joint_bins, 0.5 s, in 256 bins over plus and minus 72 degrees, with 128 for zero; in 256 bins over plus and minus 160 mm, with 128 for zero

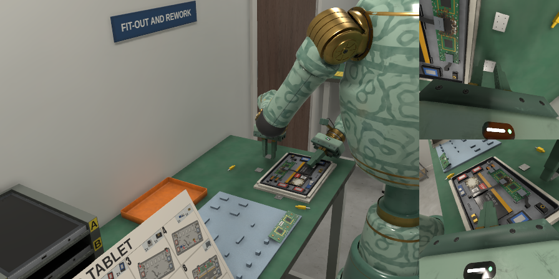R joints 30 4 -60 53 -101 67 -118, 330 104 33, -27 83 -49, 95 31 0, 0. L joints 29 18 -36 72 63 -105 10, 455 210 32, 0 1 -100, 76 65 0, 23. Torso joints 479. Base. Camera -778 769 717, 88 -23 -41, -28 -96 -5

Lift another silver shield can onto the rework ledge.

128 128 128 128 128 128 128 0 129 126 127 119 124 137 122 49 128 128 128 128
